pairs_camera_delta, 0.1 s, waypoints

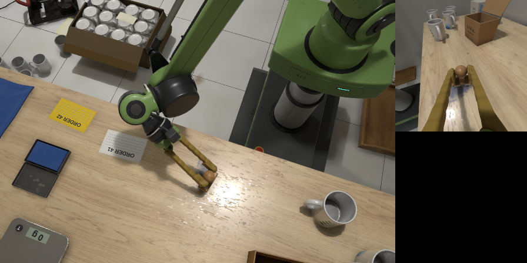R 23 113 820, 67 67 32, -53 74 -42, 29. Camera 871, 0 -38 -92

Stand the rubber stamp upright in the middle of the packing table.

position x=-14 y=+2 z=-30 rotation rx=+0.0 ry=+0.0 rz=+0.1 grip=-29
